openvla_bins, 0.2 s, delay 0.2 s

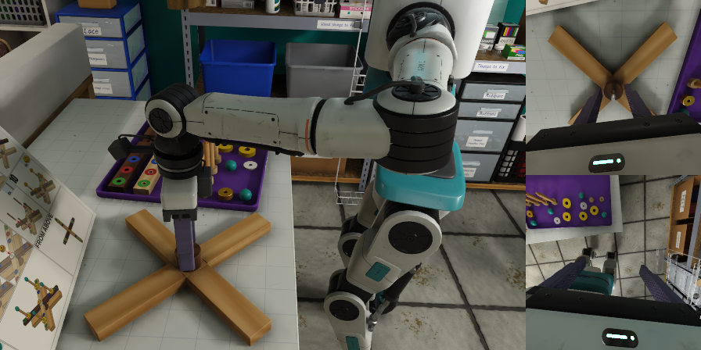R 155 -456 1048, -3 82 57, 30 -54 79, 128. L -127 126 709, -4 82 57, -11 -57 81, 54. Base. Camera 568, 3 -82 -57

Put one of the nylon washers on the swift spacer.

128 128 128 128 128 128 255 133 99 124 128 128 128 107 128 128 128
